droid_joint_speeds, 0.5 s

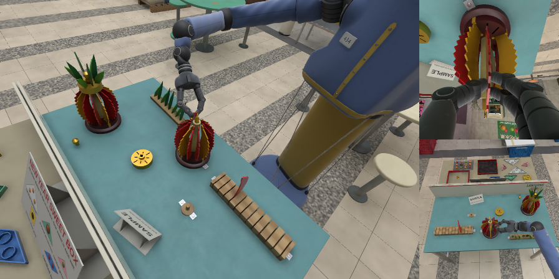R joints 50 52 -51 101 -61 16 -39, 766 -151 205, 8 80 -59, -99 14 6, 0, tips 0 -12 176, 15 9 178, -15 10 178. Torso joints 795. Base. Camera 1059 447 813, -37 -54 -76, -90 42 13

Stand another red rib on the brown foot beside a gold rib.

[-0.01, 0.00, -0.01, -0.01, 0.00, 0.00, -0.02, 1.00, 0.000, 0.000, 0.000, 0.000, 0.000, 0.000, 0.000, 0.000, 0.000, 0.000, 0.000, 0.000, 0.000]
